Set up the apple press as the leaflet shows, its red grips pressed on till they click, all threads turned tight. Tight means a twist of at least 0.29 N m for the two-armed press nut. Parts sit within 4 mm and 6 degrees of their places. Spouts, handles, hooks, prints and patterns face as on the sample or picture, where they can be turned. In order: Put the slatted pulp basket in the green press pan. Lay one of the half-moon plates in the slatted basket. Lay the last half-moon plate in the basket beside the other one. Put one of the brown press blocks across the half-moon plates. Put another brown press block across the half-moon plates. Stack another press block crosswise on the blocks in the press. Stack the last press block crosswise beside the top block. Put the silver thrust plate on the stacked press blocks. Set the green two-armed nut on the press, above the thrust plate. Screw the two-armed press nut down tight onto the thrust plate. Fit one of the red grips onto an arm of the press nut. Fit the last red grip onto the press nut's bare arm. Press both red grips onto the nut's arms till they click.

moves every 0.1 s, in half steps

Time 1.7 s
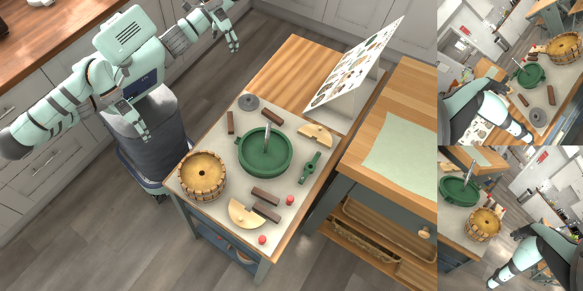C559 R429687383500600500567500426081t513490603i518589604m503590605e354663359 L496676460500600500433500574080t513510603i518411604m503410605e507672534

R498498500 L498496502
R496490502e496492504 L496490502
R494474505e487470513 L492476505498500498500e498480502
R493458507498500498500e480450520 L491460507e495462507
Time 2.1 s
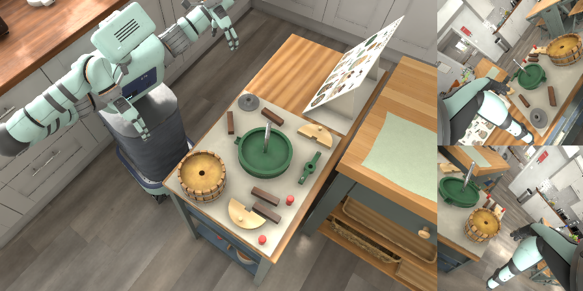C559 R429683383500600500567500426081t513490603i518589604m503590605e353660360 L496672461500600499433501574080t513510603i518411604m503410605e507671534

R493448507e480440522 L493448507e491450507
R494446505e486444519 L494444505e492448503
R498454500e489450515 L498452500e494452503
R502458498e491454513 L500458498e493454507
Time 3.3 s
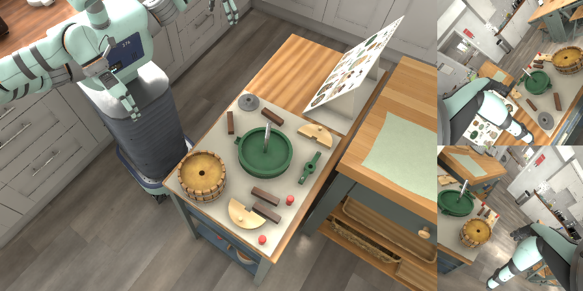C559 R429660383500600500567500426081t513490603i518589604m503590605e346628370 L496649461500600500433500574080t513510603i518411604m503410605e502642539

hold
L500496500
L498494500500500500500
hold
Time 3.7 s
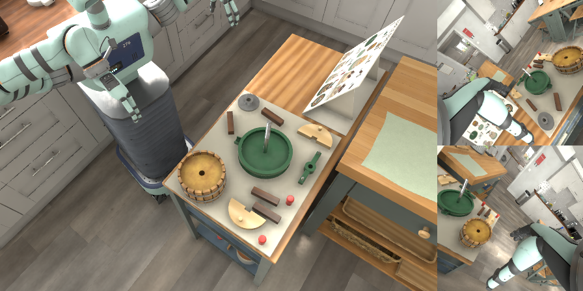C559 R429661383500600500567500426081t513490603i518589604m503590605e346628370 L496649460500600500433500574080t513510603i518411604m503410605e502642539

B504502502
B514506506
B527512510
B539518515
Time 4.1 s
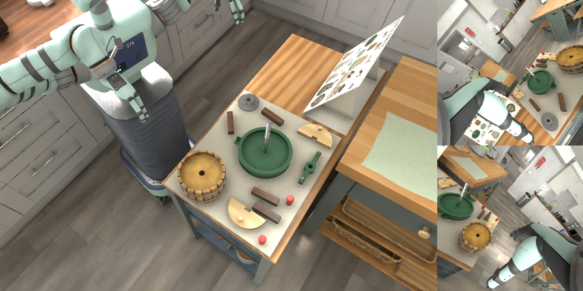C559 R437660381501600500569499427081t513490603i518589604m503590605e354628366 L503648460501600500431501573080t513510603i518411604m503410605e507642538

B547522519
B552524521
L502496504 B552524521
B549522519
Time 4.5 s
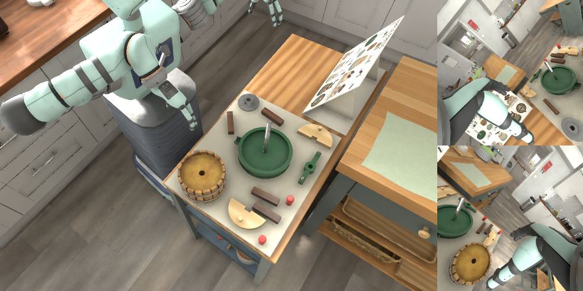C559 R470661374500600500573500432081t513490603i518589604m503590605e384628355 L531650457499600500427499568080t513510603i518411604m503410605e526642536

B541519516
B531514512
R488494503 B518508508
hold
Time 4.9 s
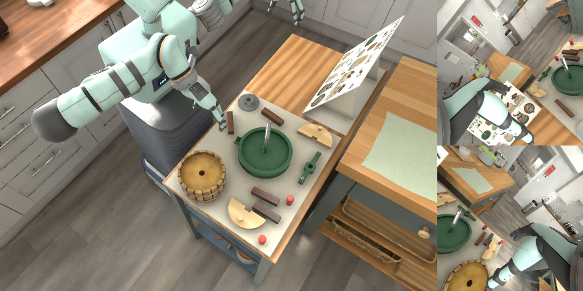C559 R486661372500600500575500434081t513490603i518589604m503590605e402628350 L543650457499600500425499566080t513510603i518411604m503410605e538642536

hold
hold
hold
hold
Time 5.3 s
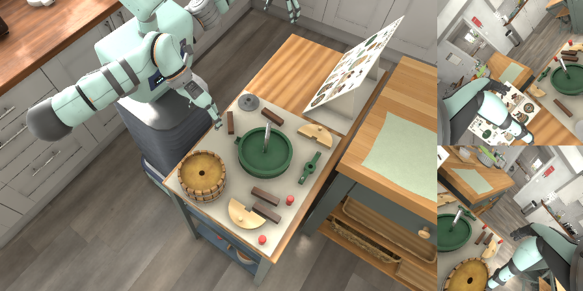C559 R483660373501600500575500434081t513490603i518589604m503590605e403628350 L540648458500600500425500566080t513510603i518411604m503410605e538642536

hold
hold
hold
hold
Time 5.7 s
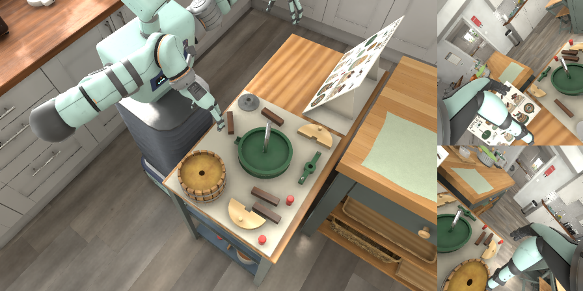C559 R484661373500600500575500434081t513490603i518589604m503590605e403628349 L542649457500600500425500566080t513510603i518411604m503410605e538642536

hold
hold
hold
Li501500500m501500500
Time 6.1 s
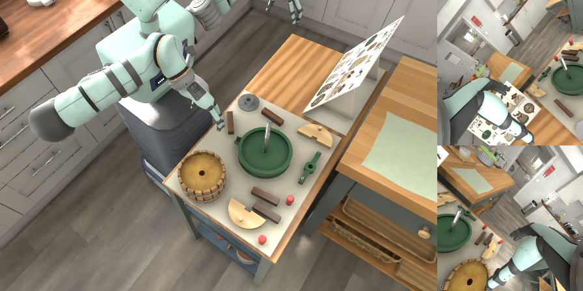C559 R484661372500600500575500434081t513490603i518589604m503590605e403628349 L542649457500600500425500566080t513510603i518411604m503410605e538642536

Li502500500
Lm502500500
hold
hold
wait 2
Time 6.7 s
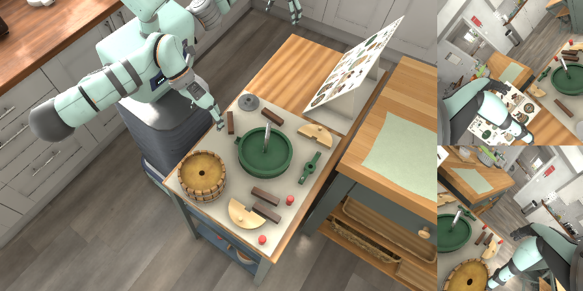C559 R484661373500600500575500434081t513490603i518589604m503590605e403628349 L542649457500600500425500566080t513510603i520411604m506410605e538642536

hold
hold
Ri501500500m501500500
Ri502500500
Rm502500500
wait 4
R491514495498488502500t500504501i500493501m500496500 L484514481500512500500t500496501i500507501m500504500
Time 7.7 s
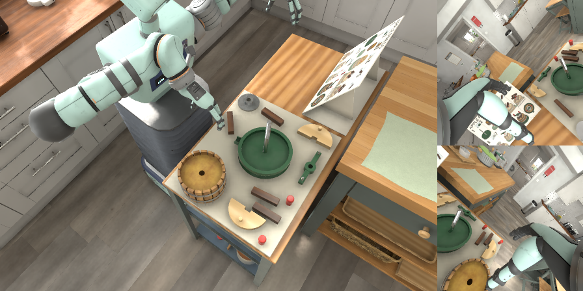C559 R484661373500600500575500434081t513490603i520589604m505590605e403628349 L542649457500600500425500566080t513510603i520411604m506410605e538642536

R485532487498476502500t500509501i500487501m500490500 L470534459502524498500t500491501i500513501m500510500
R480542482498468504500t500511501i500486501m500488500 L460546444502532498500t500489501i500514501m500512500
R478548480496464504500t500513500i500489500m500488500 L454552436502536498500t500487500i500511500m500512500
R478550482496462504500t500511500i500489500m500488500 L454554436502538498500t500489500i500511500m500512500
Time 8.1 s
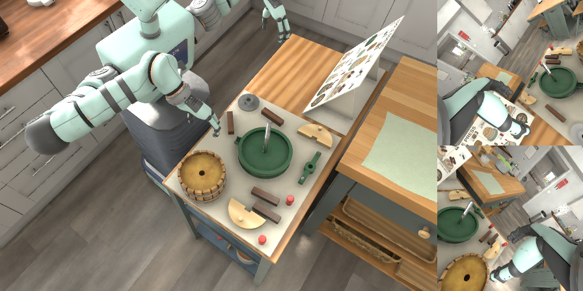C559 R481670369497600498588501453062t513501605i520574606m505578605e396637345 L534659446501600502441500581062t513499605i520426606m505422605e542643530

R478550482496462504500t500511500i500489500m500488500 L454554438502538500500t500489500i500511500m500512500
R478548482496462504500t500513500i500489500m500488500 L454554440500538500500t500487500i500511500m500512500
R476548484496462504500t500511500i500495500m500489500 L454554438500540498500t500489500i500505500m500511500
R476550484496464502500t500503500i500496500m500495500 L454554438500538498500t500497500i500504500m500505500
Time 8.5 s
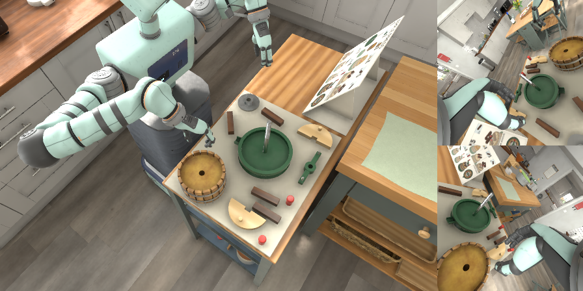C559 R476682365495600494598503480035t513515605i520562606m505563605e387645342 L525672432503600503468499595035t513485605i520438606m505437605e549648517

R478550482494464503500t500503500m500496500 L454556436500538498500t500497500m500503500
R476550484494462503500i500497499m500498499 L454554436500538498500t500498499i500503499m500502499
R476548484494462503500t501513497i500492498m500493498 L454554438500538498500t501487497i500508498m500507498
R476548484494462503500t500502500i500499500m500499500 L456554440500538498500t500499500i500501500m500501500
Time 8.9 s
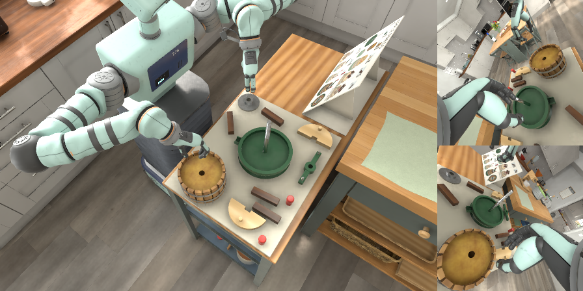C559 R472692361496599489600505505029t513518605i520559605m505559605e379651343 L516683419505600502492498600029t513482604i520441605m505440605e554657499

R476548484494462503500i500502501m500501501 L456554440498538498500t500491498i500504499m500504499
R478550484494462501500i500504501 L454556438498538498500t499504501i500496501m500497501
R478550484494462501500 L456556438498538496500
R477550486494462501500 L456554438498538496500
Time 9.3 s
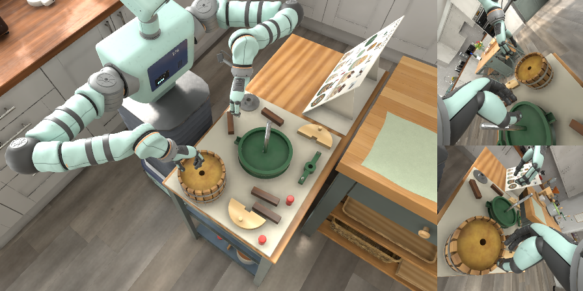C559 R467704357499599484594506533027t513520605i520559606m505559605e374655344 L506696405507600500522498598022t513477603i520443605m505442605e554669481

R477548486492464499500 L456554440498538498500e479570430
R477548486492464499500 L456556440498538498500e471570432
R479548486494464501500 L456556440498538496500e465562435
R481540488496468500500 L456556440498538496500e462558437
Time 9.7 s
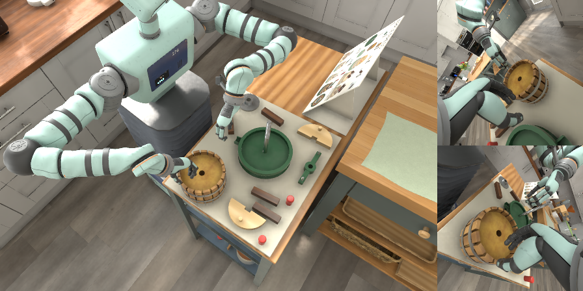C559 R462717353505598479579509560028t513519605i520560605m505559605e371657344 L495710389509600497552498585027t512480604i520440605m505440605e548683466

R487528491496476498500 L458554444498536496500e458554442
R494512497 L467542455498528498500
L477528470498520498500
L489514487498510498500
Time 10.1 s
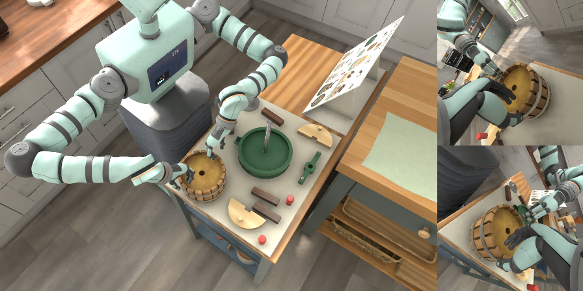C559 R460721351508597479573509568028t513519605i520560605m505559605e371658344 L487720379510599494570497571027t512480604i520440605m505440605e540691456

hold
hold
hold
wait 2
R498496504
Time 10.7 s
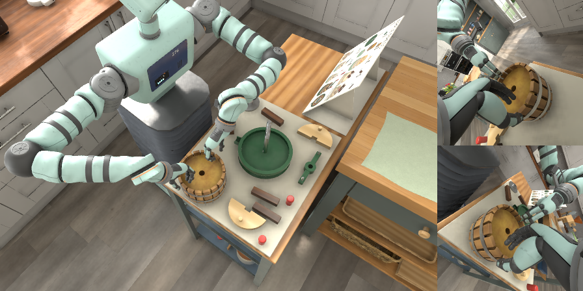C559 R460721351508597478573509568028t513519605i520560605m505559605e371658344 L487721378510599494571497571027t512480604i520440605m505440605e539692455

R499494506 L500494504
hold
hold
hold
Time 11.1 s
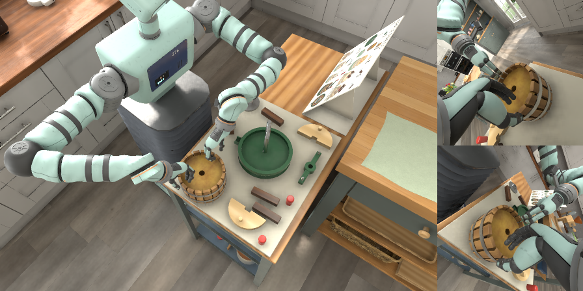C559 R460721351508597478573509568028t513519605i520560605m505559605e370658344 L487721378510599494571497571027t512480604i520440605m505440605e540692455

R500512504 L498512504500502502500
R500526504t500504500i500497500m500497500 L498528504t500498500i500503500m500503500
R500526504500498500500t500507500i500494500m500495500 L500530504500502500500t500495500i500505500m500505500
R498524504m500495500 L500524504i500505500
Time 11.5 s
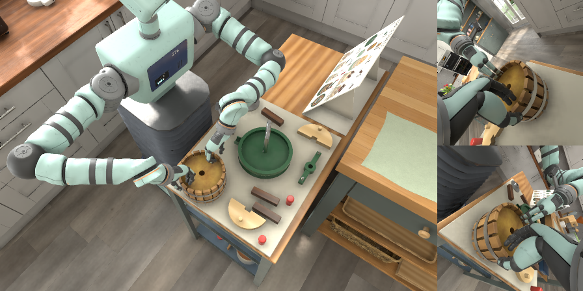C559 R460726352508597479572509569020t513523605i520556606m505556605e371660343 L487726378509599494572498570021t512478604i520444605m505444605e539695456

R498516504t500505500i500494500m500494500 L500516502t500496500i500505500m500505500
R500508504t500505500i500494500m500494500 L500508502t500497500i500505500m500505500
R500502502t500505500i500494500m500494500 L500502504t500497500i500505500m500505500
Rt500505500i500494500m500494500 Lt500497500i500506500m500505500
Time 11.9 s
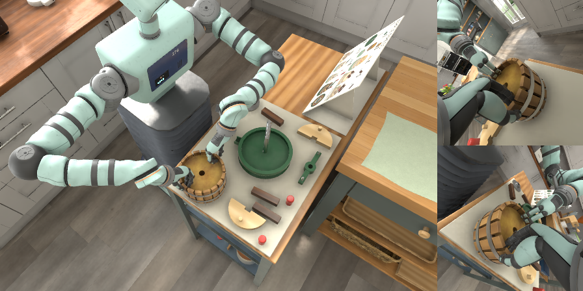C559 R460728352508597479572509569009t513528605i520549606m505549606e372661343 L487729379509599494572498570012t513474604i520449606m505449605e539697457

Rt500500499i500494500m500494500 Lt500496500i500506500m500505500
Rt500502499m500498499 Lt500496500i500506500m500505500
Rt502518493i498492496m499492495 L500498502t500496500i500501499m500500499
Rt504533484i497485492m499486491 Lt501500500i500503499m500502499
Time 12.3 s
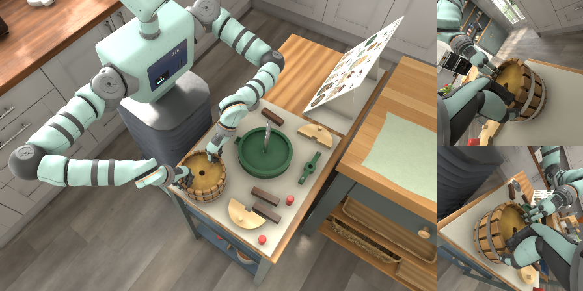C559 R460728352508597479572509569005t513529604i520547606m505547605e372661343 L487728378509599494572498570007t513471605i520452606m506451606e539697457

Rt506541474i496480488m498481487 Lt502485495i498510496m499509496
Rm500481488 Lt504471485i496518492m498516492
Rt507539475i495481490 Lt506462476i494523488m498521487
Ri496480489 Lm497519488
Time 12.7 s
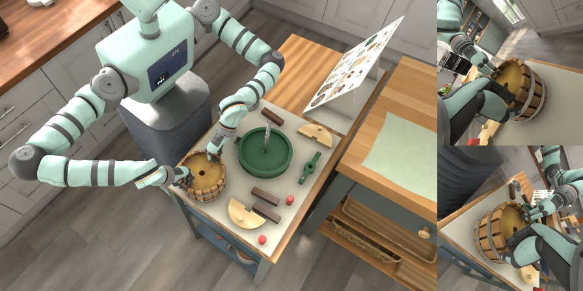C559 R460728352508597479572509569003t513531604i519547605m505546605e372661343 L487729378509599494572498570003t513469604i521454605m507454605e539697457

Lt505463476i494522488m495520488
R498496502 L500494502m497520488
R498476502 L500474502
R500448502 L500446504
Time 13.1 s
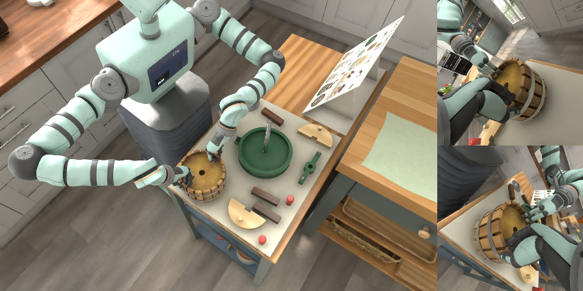C559 R460726351508597479572509569003t514531604i520547605m505547605e372661343 L487726378509599494572498570003t513469604i521454606m506453605e539696456

R502414504498500500500 L499414506500498500500
R503392506498498500500 L499392510500496500500
R505384508498496500500 L501380512500496500500
R509376509500496500500t504537476 L505380512500496500500
